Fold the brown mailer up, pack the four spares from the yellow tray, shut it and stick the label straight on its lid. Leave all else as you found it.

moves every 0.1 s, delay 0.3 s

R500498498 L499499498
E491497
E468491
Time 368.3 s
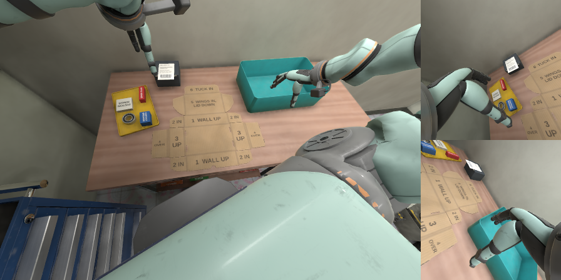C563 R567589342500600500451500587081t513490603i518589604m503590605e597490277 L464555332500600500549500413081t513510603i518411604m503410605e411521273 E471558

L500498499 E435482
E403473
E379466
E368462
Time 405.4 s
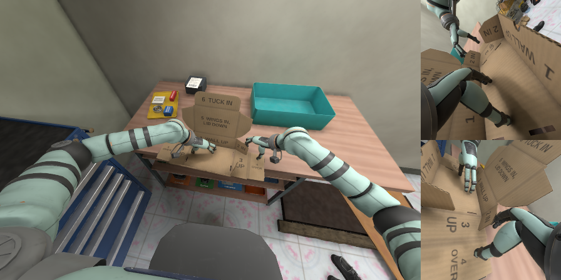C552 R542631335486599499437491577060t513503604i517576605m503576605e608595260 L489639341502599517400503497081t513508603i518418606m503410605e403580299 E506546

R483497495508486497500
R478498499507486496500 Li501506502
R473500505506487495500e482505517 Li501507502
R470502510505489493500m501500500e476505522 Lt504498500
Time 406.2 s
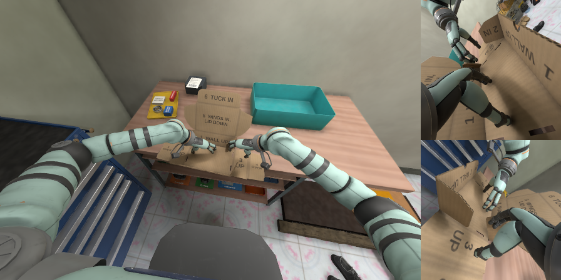C552 R525632336496599516412490545059t513503604i518575605m504575605e599597269 L489639341502599517400503497081t513509602i517418606m503410605e403580299 E506546

hold
hold
hold
Li501504500
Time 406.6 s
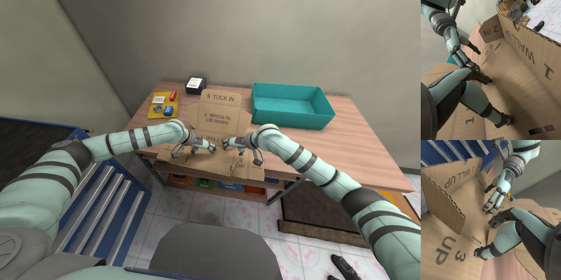C552 R522632338499599517410492543059t513503604i518575605m504575605e596597272 L489639341502599517400503497081t513508602i518417606m503410605e403580299 E506546

hold
Rm499501500 Li501503500
R504498497500501501500t500505500i500496500m500496500 Li501504501
R513495491499504504500t500506500m500495500 Li501505501
R524493486497507507500i500495500m500495500
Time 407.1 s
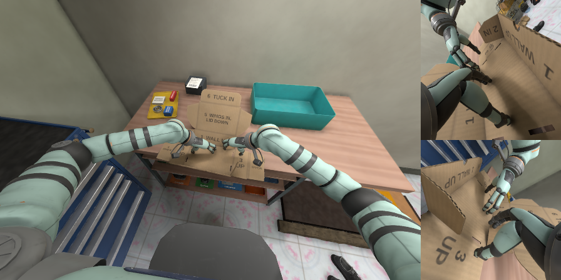C552 R522632338499599517410491543059t513503604i518575605m504575605e596597272 L489639341502599517400503497081t513508602i518417605m503410605e403580299 E506546

R535495485495510508500t500505500i500495500m500495500 Li501506502
R541498482496509511500t500509500i499494500m500497500 Li501507502
R544502474501502515500t501523496i499485498m500492499e532500448 Li501508502
R543506465507496517500t500499500i499500500m500499500e527503435
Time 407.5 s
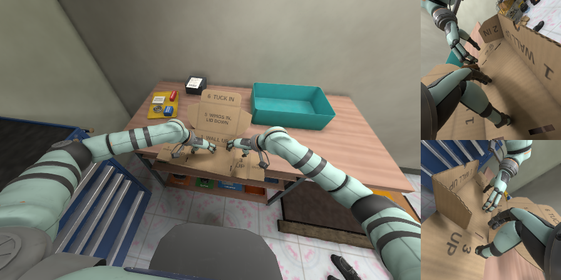C552 R530630334493599514415486550049t513508604i518571605m504570605e605596263 L489639341502599517400503497081t513508602i517417605m503410605e403580299 E506546

R540512457511497519500t500494500i500504500e516508425
R537518454512500519500e499516421
R533520456512501518500e482522426
R527522463511502516500e473523443 Li502506501
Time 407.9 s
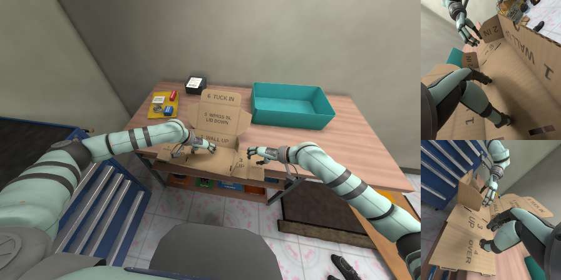C552 R548632321470594519421465550032t513519604i517563605m504565605e616597235 L489639341502599517400503497081t513509602i517418606m503410605e403580299 E506546

R516527477507502510500
R506532489504501505500 Li502505501
R499533497
R494528502
